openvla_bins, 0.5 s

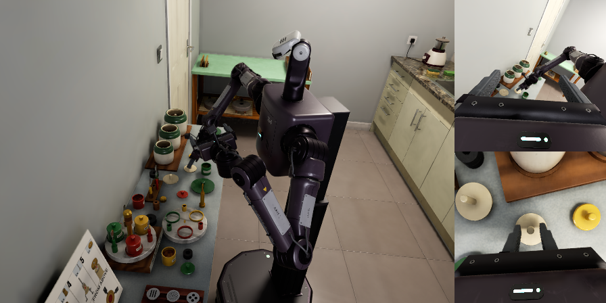R -199 66 1765, -46 69 56, 20 -53 83, 34. L -61 -60 1093, -31 -45 84, 92 -36 15, 110. Base. Camera 1832, 7 -83 -55

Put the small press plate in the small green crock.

127 134 132 128 128 128 79 128 128 128 128 128 128 255 128 128 128
